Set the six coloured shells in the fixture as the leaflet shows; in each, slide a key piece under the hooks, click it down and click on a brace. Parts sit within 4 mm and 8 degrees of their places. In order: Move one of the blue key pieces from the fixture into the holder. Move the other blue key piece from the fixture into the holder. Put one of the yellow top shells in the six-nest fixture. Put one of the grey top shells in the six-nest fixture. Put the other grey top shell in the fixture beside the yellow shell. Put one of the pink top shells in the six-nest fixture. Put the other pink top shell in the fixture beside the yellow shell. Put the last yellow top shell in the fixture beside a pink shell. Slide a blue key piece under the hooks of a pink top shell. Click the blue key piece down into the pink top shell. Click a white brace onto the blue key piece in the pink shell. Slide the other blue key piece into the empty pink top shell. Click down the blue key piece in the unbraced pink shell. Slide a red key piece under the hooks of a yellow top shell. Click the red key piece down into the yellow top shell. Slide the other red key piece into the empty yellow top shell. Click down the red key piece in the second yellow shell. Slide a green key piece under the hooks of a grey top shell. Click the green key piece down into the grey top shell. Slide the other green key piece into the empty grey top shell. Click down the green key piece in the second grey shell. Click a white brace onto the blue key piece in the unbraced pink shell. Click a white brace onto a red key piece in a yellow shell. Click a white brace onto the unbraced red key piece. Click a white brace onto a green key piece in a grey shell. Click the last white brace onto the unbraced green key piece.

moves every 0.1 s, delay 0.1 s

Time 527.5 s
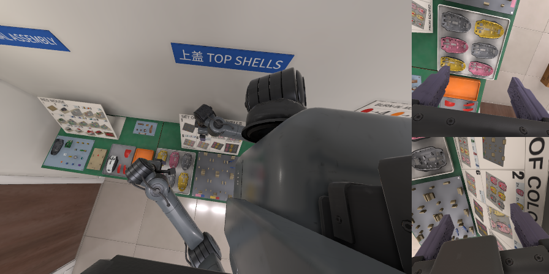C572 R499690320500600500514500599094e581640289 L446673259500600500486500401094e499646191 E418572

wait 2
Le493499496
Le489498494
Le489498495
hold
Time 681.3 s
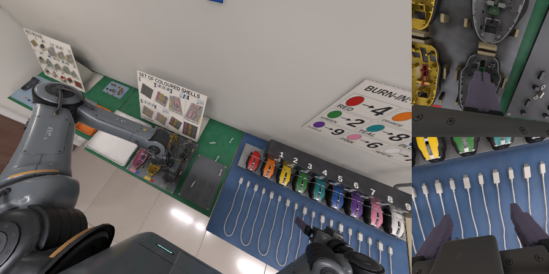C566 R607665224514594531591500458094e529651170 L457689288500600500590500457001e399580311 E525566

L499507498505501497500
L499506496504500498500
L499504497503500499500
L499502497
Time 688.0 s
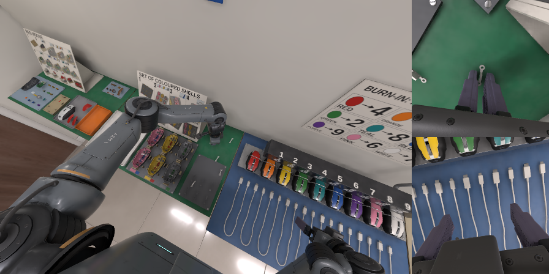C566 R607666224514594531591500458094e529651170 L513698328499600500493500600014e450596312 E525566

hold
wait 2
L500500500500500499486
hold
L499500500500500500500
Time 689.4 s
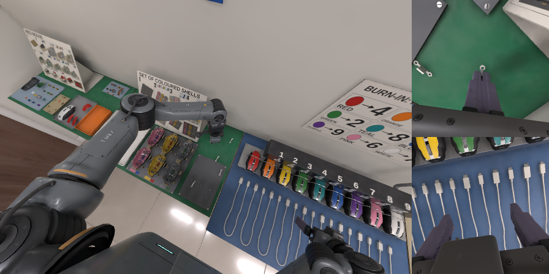C566 R607666224514594531591500458094e529651170 L513691328500600500493500600002e448594314 E525566

L479486496500502500500
L464493494499504501500e465493505
L454495494499506501500e456491504
L449495497500506500500e449491501
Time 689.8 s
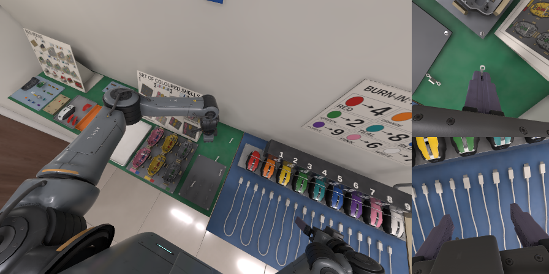C566 R607666224514594531591500458094e529651170 L501685327500600500498500600002e437590316 E525566

L447496499500506500500e448493497
L445497501500506500500e450491494
L445499504499506500500
L444500507499506500500
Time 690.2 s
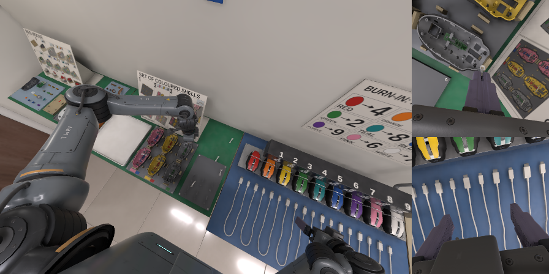C566 R607666224514594531591501458094e529651170 L475683327500600500508500600002e409585314 E525566

L442502509500506500500
L442503512500506500500
L441504515500506500500
L443505517500505500500
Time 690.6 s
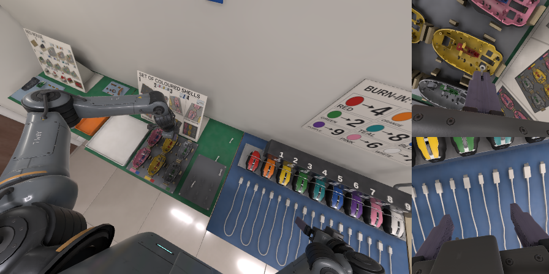C566 R607666224514594531591501458094e529651170 L452684331500600500517500599002e393583308 E525566

L447505517500505500500e473493483
L457505516500504500500e482494488
L470503512501503500500e488494492
L483505507e495499496
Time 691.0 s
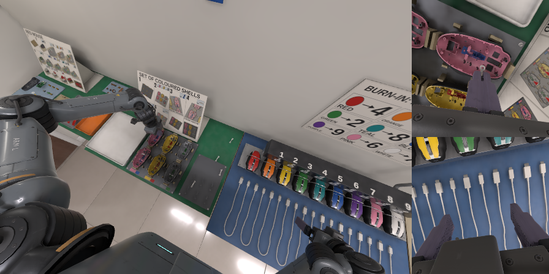C566 R607665224514594531591500458094e529651170 L430686339500600500524500597002e380579300 E525566

L493509503
L499509500
hold
L500501500
